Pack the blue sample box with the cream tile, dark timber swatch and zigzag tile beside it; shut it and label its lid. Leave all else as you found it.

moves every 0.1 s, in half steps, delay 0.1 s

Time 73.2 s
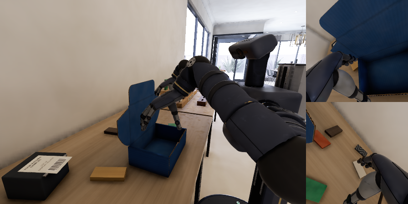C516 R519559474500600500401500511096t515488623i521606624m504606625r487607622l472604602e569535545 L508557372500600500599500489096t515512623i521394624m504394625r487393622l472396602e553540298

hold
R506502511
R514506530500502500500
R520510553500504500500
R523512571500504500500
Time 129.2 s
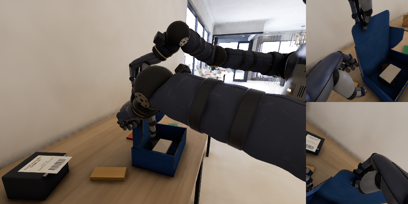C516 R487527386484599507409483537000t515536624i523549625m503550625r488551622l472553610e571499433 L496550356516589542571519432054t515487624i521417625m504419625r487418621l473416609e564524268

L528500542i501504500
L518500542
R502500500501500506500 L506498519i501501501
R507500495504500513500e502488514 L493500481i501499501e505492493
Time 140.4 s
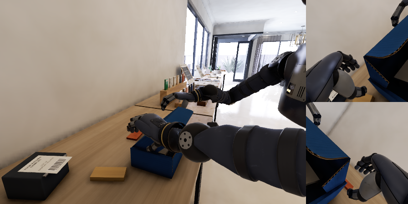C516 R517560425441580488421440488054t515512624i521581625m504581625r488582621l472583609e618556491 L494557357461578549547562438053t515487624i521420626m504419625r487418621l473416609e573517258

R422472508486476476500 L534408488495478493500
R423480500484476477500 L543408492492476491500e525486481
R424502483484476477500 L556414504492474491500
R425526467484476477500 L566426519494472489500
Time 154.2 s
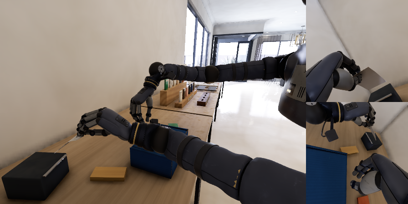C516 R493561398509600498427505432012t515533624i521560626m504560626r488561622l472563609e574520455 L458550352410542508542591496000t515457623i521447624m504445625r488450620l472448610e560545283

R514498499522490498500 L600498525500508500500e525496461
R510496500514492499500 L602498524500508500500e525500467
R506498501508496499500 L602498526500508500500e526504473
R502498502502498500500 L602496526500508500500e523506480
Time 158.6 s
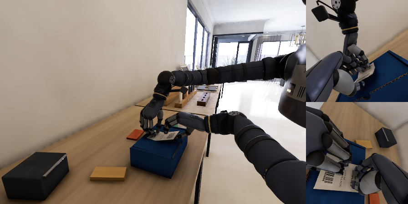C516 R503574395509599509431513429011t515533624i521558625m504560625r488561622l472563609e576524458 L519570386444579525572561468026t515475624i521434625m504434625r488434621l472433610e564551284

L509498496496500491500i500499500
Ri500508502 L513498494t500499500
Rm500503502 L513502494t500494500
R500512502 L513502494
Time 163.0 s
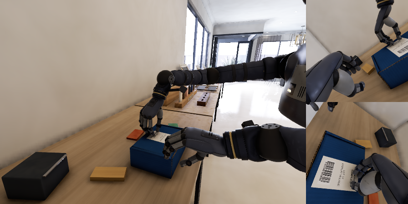C516 R502572396510599510431514429030t515527625i520574626m504569626r488568622l472569609e576522459 L517567343448582523575557467041t515481624i521425625m504425625r488425622l473422610e588521250

R528432530i501504500m500507500l500510500 Li500498500
R541436547i501496501
R549446556i501494501m500497500
R547456559
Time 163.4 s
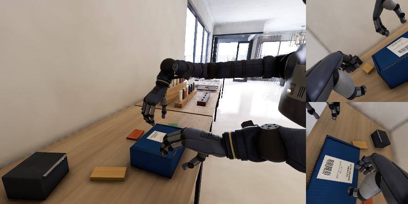C516 R509558403509599510431513429051t515515624i521582626m504581625r487580622l472581610e580516471 L517567343448582523575557467050t515486624i521421625m504420625r488420621l473418610e588521250

R544460553
R536468542
R525476528
R513488514
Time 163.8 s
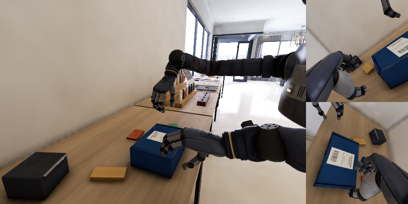C516 R517551413509599510431513429050t515514624i521579626m504579625r487580622l472582610e586514481 L517567343448582523575557467050t515486624i521421625m504420625r488420621l473418610e588521250

R503496504
hold
hold
hold
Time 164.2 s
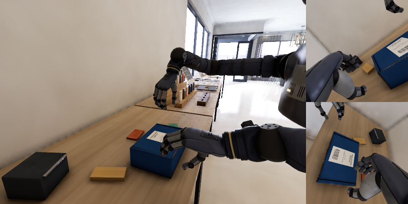C516 R518550415510599510431514429050t515514624i521579626m504579625r487580622l472582610e586513481 L517567343448582523575557467050t515486624i521421625m504420625r488420621l473418610e588521250

hold
L502498500
L502498500
L502498500
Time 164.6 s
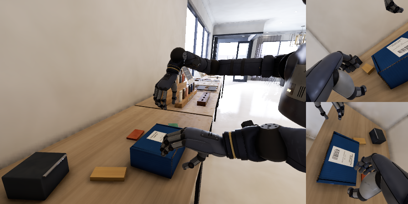C516 R518550415510599510431514429050t515514624i521579626m504579625r487580622l472582610e586513481 L517566343448582523575557467050t515486624i521421625m504420625r488420621l473418610e589521250

hold
hold
hold
hold
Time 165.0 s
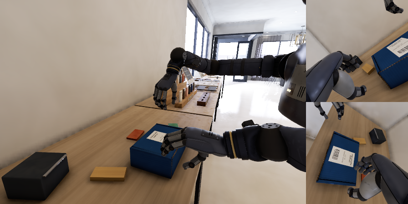C516 R518550415510599510431514429050t515514624i521579626m504579625r487580622l472582610e586513481 L518566343448582523575557467050t515486624i521421625m504420625r488420621l473418610e589520250

done
